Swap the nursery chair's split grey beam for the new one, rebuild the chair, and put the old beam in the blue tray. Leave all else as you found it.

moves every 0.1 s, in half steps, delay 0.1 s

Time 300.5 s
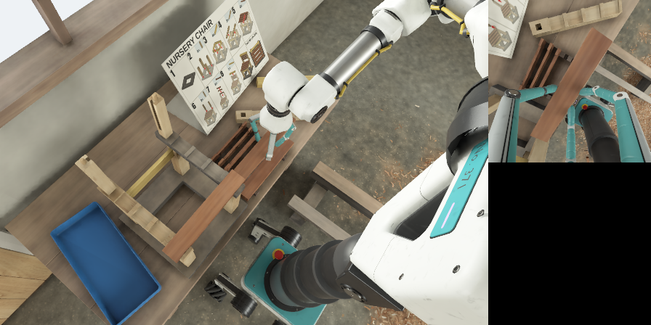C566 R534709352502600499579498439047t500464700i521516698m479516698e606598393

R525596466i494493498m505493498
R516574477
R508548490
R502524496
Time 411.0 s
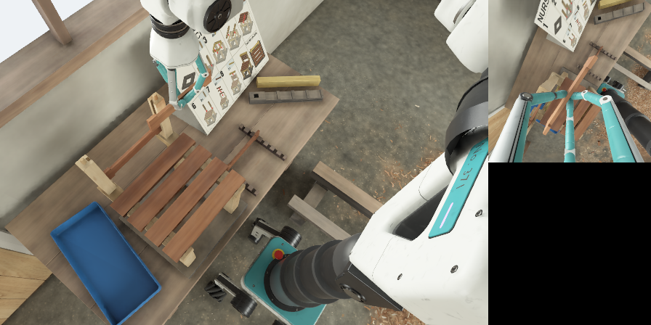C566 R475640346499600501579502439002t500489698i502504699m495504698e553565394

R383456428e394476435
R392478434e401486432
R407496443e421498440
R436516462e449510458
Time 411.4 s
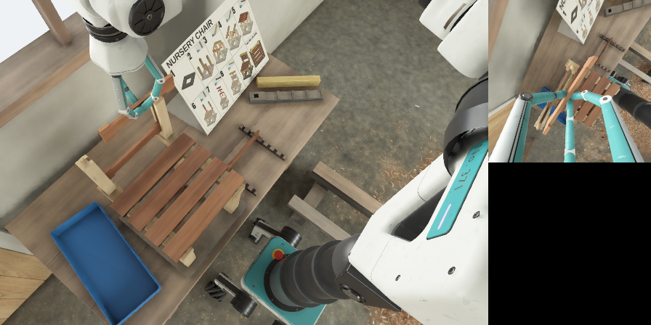C566 R454633333499600501579502439002t500489698i502504699m495504698e531560380

R465530478
R486524490
hold
hold
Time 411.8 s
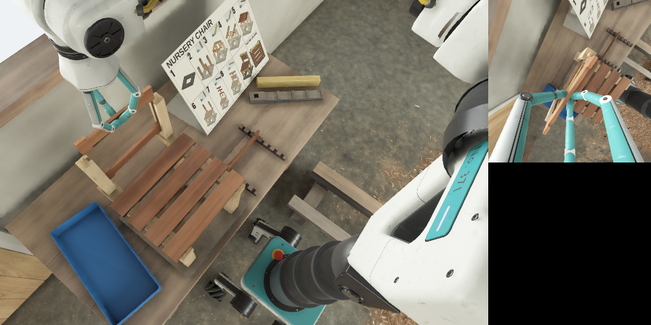C566 R448637330499600501579502439002t500489698i502504699m495504698e527562377

R500500497501500502500
hold
hold
R502500496
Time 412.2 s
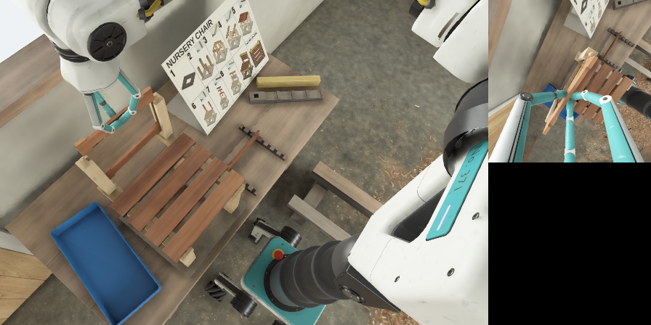C566 R447637330498600501579503439002t500489698i502504699m495504698e527563377

R502504496502496499500
R501508494502494499500
R501512494502492499500
R499512496
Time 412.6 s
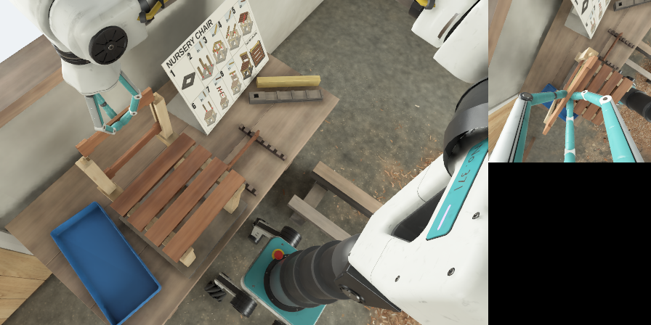C566 R447638330498600502580503441002t500489698i502504699m495504698e527563377

R500512497
R500512497
R500512497
R500512497i480484488
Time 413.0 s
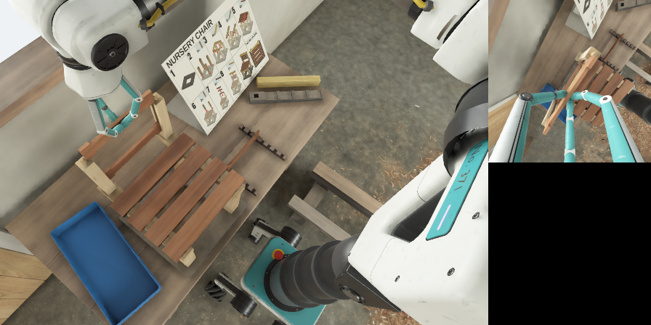C566 R447641330498600502581502442002t500489698i502504699m495504698e527564377

R500510497
hold
hold
hold
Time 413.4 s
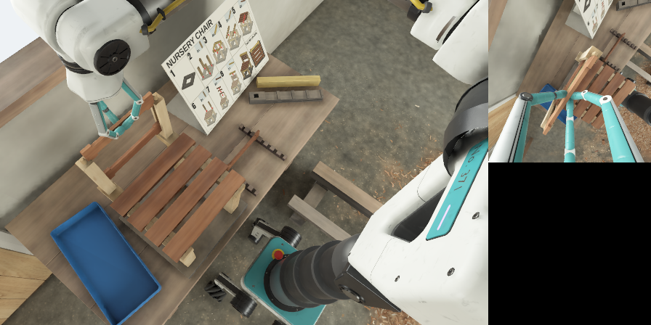C566 R447642330498600502581503442002t500489698i502504699m495504698e527566377

R500522497
R500544497
R500564497
R500566497
R500564497
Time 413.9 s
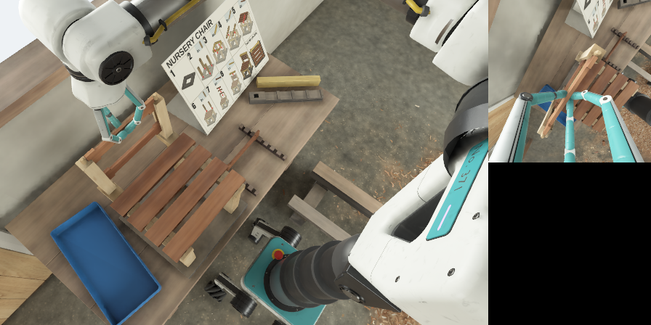C566 R447648330498600502581502442002t500489698i502504699m495504698e527569376

R502560496
R500546497
R500534497e500514497
hold
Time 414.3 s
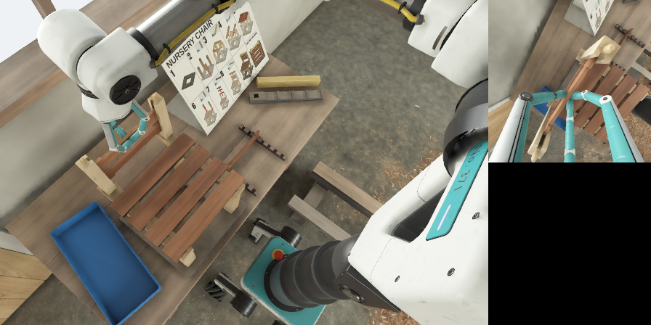C566 R447659330498600502581502442002t500489698i502504699m495504698e527575375

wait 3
Rt500513495i485487491m515491493
Rt500505499i495496498m505497498
Rt500499500i501500500m499500500
Rt500499500i501501500m499501500
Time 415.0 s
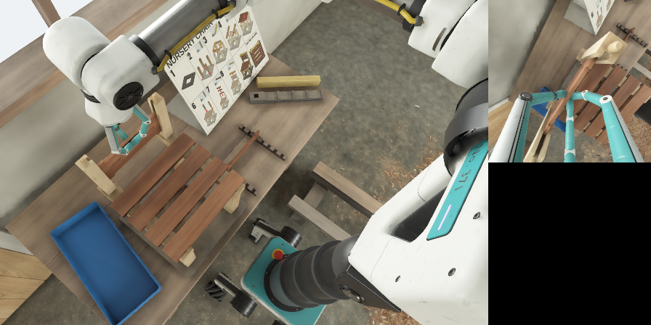C566 R447661330498600502581503442006t500487699i504505699m493505698e527575375

R500500497t500498500i501501500m499501500
Rt500498500i502501500m498501500
Rt500494500i507503500m495502500
Rt500495500i512504500m494503501
Rt500498500i509503500m494502501
Ri505501500
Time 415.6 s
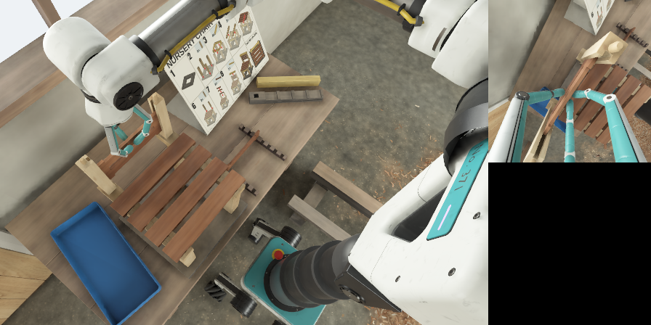C566 R447661330498600502581503442018t500481699i511508699m488508698e527575375

R500494497
R500476497m499501500
R502458496
R514446495
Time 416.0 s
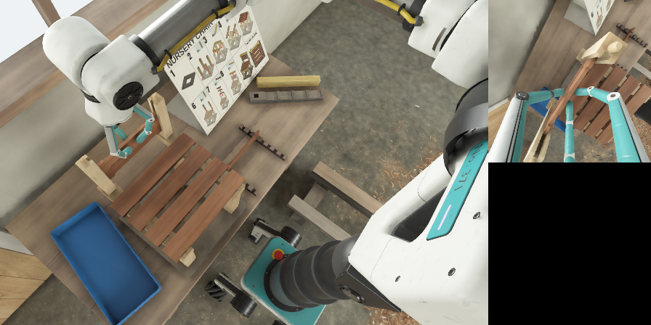C566 R447660330498600502581503442023t500481699i516509699m485509699e527574375

R531444493
R563458492
R595474492
R618496501
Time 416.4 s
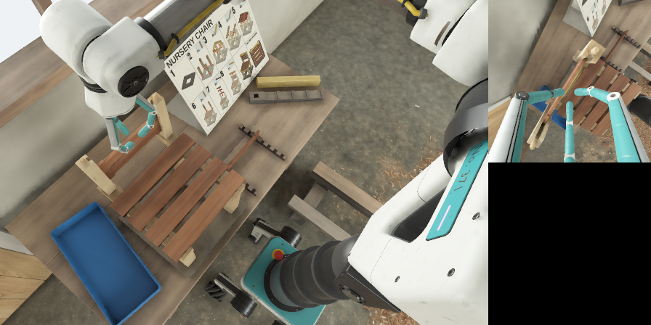C566 R452652329498600502581503442024t500481699i516509699m484509699e529571378

R630516511499500498500e589506560
R629538527
R623556536499502496500
R611570544
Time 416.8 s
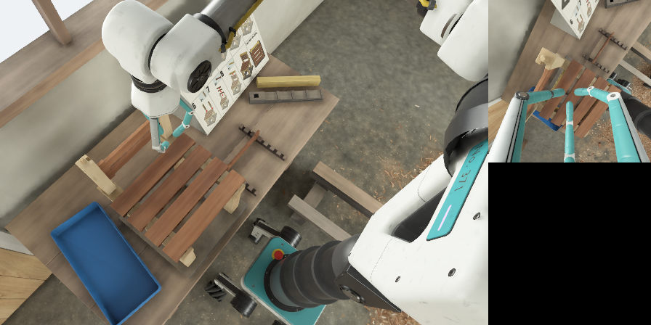C566 R472654331498600502581503442024t500481699i516509699m484509699e543572388

R600584549
R590592552499502498500
R582602550
R574608550
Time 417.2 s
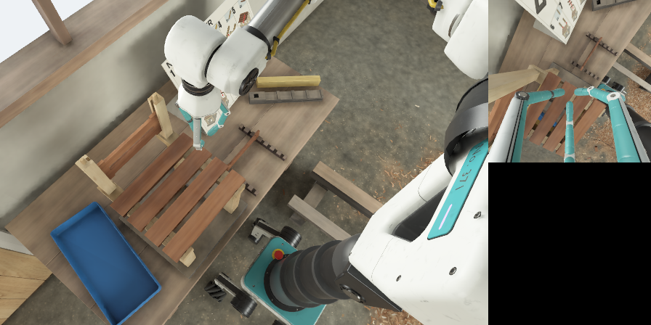C566 R489667339499600502581502441024t500481699i516509699m484509699e560578395

R569612549
R562616550
R559618549500502500500
R558620547e557536497
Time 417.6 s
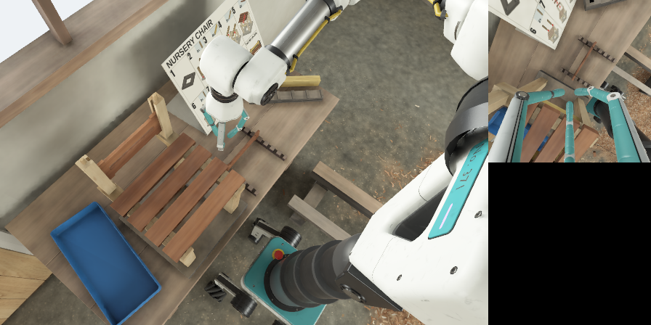C566 R501686348500600501581501441024t500481699i516509699m485509699e573586396

R555622547
R551624545500500500500
R547624543
R542618539500502500500
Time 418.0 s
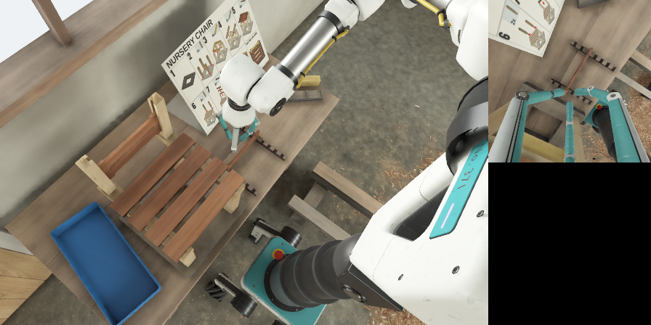C566 R511709357500600500580500440024t500481699i516509699m485509699e582594395

R536608534
R526588523
R515566511
R507538503
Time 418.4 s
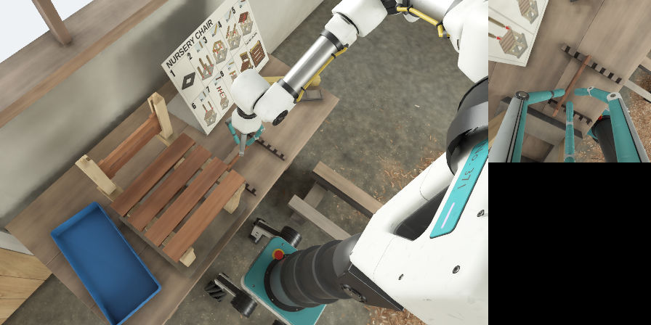C566 R516725362501600500579500439024t500481699i516509699m485509699e584600393

hold
hold
hold
hold
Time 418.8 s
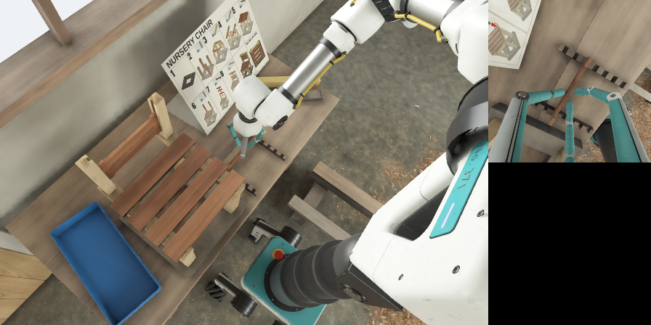C566 R517730363500600500579500439024t500481699i516509699m485509699e584602392

R500512497
R500524497
R500534497
R500534497
R501524494
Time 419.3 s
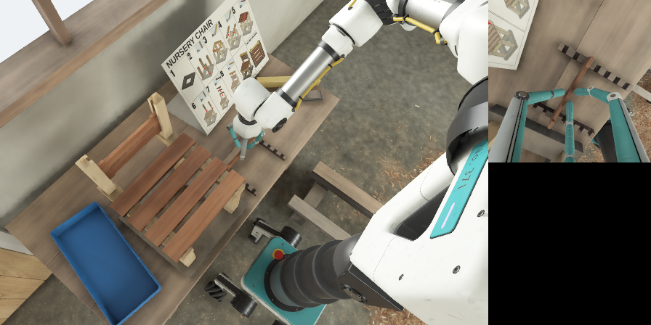C566 R517733363500600500579500439024t500481699i516509699m485509699e583604391

hold
hold
Rt500501500i498499500m501499500
Rt500504500i496498500m503498500
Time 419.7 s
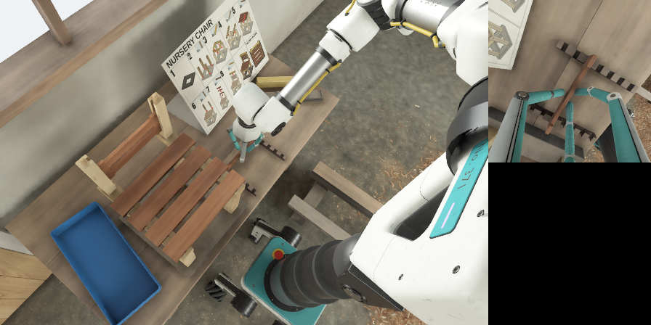C566 R517737362500600500579500439024t500482699i516509699m485509699e582606390

Ri496498500
Rt500504500i496498500m503498500
Rt500504500i496498500m503498500
Ri496498500m503498500
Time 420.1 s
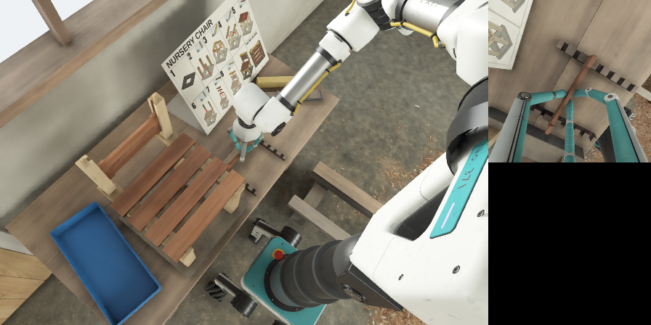C566 R517737362500600500579500439014t500486699i511507699m488507699e582606390

Rt500500501i496497500m503498500
Rt500499500i496497500m499500500
Rt500499500i496497500
Ri496496500
